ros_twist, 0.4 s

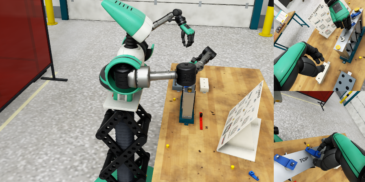R 351 184 232, -2 0 -100, -69 72 2, 14, tips 15 26 125, 15 67 125, 7 43 74, -10 40 66, -22 39 59. L 314 430 356, -1 0 -100, -82 57 0, 8, tips 15 -36 124, 24 -58 125, 6 -58 126, -10 -40 66, -22 -39 59. Base. Camera 269 -1426 1012, -13 86 -49, 99 16 0

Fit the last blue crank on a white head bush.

right_twist: {linear: {x: 0.012, y: -0.014, z: 0.084}, angular: {x: 0.00, y: 0.00, z: -0.07}}
right_gripper: {position: 0.017}
right_thumb: {thumb_x: 0.000, thumb_y: -0.004, thumb_z: 0.000}
right_index: {index_x: 0.000, index_y: 0.004, index_z: 0.000}
right_middle: {middle_x: 0.000, middle_y: 0.000, middle_z: 0.000}
right_ring: {ring_x: 0.000, ring_y: 0.000, ring_z: 0.000}
right_little: {little_x: 0.000, little_y: 0.000, little_z: 0.000}
left_twist: {linear: {x: 0.000, y: 0.000, z: 0.000}, angular: {x: 0.00, y: 0.00, z: 0.00}}
left_gripper: {position: 0.008}
left_thumb: {thumb_x: 0.000, thumb_y: 0.000, thumb_z: 0.000}
left_index: {index_x: 0.000, index_y: 0.000, index_z: 0.000}
left_middle: {middle_x: 0.000, middle_y: 0.000, middle_z: 0.000}
left_ring: {ring_x: 0.000, ring_y: 0.000, ring_z: 0.000}
left_little: {little_x: 0.000, little_y: 0.000, little_z: 0.000}
cmd_vel: {linear: {x: 0.000, y: 0.000}, angular: {z: 0.000}}
